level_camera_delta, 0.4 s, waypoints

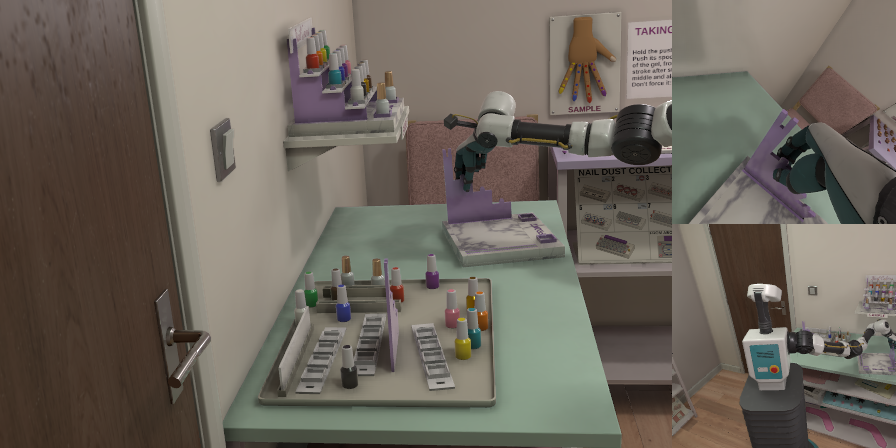R 263 572 1965, -13 99 -2, -23 -1 97, 0, tips 15 38 125, 24 55 125, 7 52 125, -10 43 56, -22 41 51. Base. Camera 691, -3 31 95, 100 8 0

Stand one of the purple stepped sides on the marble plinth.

R504510500500500504501t499516494i499494498m498490494r500500500l500500500 B500500500
